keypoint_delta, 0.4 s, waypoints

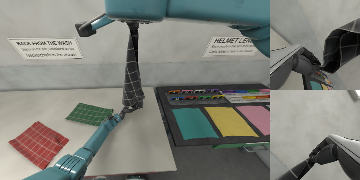R -8 48 351, 8 71 70, -10 -70 71, 0, tips 14 42 125, 21 50 126, 2 46 124. L 20 507 388, 98 -21 -4, -4 0 -100, 0, tips 17 -46 122, 24 -54 125, 7 -47 125. Base. Head 0 42. Camera 1501, 0 67 74, 100 0 0

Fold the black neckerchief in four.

R519499502496502498495502498t505531485i497479490m502493496 L477488500503512502502512502t502478489i495519491m498509495 E500501
